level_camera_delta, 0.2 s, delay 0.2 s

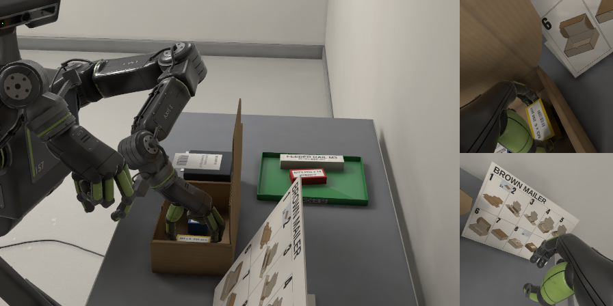R -190 578 932, 0 100 0, 95 0 -32, 34, tips 15 23 125, 24 71 125, 6 71 125, -10 40 66, -22 39 59. L -70 826 1203, -1 100 0, -100 -1 7, 64, tips 15 -8 124, 24 -87 125, 6 -88 125, -10 -43 56, -22 -41 51. Base. Camera 1723, 0 46 89, 100 -1 0

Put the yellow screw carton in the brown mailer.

R500500500500500500501t500500500i500500500m500500500r500500500l500500500 L500516500500500500507t500505500i500495500m500496500r500500500l500500500 B500500500
